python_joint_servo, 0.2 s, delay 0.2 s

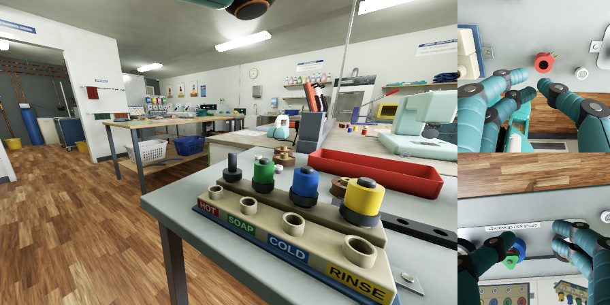R joints 120 89 -110 112 110 -78 -59, 405 -336 142, 1 0 -100, -15 99 -1, 40, tips 0 -29 146, 12 28 147, -12 28 146. L joints 104 24 -71 84 -82 93 2, 418 -71 135, -1 -1 -100, 17 -98 1, 4, tips 0 12 145, 12 -14 146, -12 -4 146. Torso joints 484. Base. Camera 172 68 187, 66 70 -28, 73 -68 0
right.servo_j([2.092, 1.547, -1.917, 1.950, 1.914, -1.355, -1.027])
right.gripper.move(0.040)
right.move_thumb(0.000, -0.029, 0.146)
right.move_index(0.012, 0.028, 0.147)
right.move_middle(-0.012, 0.028, 0.146)
left.servo_j([1.821, 0.426, -1.240, 1.466, -1.427, 1.623, 0.029])
left.gripper.move(0.004)
left.move_thumb(0.000, 0.012, 0.145)
left.move_index(0.012, -0.014, 0.146)
left.move_middle(-0.012, -0.004, 0.146)
torso.move(0.484)
base.move(0.000, 0.000, 0.000)

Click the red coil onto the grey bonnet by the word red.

right.move_middle(-0.012, 0.027, 0.146)
left.servo_j([1.809, 0.414, -1.245, 1.462, -1.438, 1.612, -0.007])
left.gripper.move(0.032)
left.move_thumb(0.000, 0.028, 0.145)
left.move_index(0.012, -0.027, 0.146)
left.move_middle(-0.012, -0.027, 0.146)
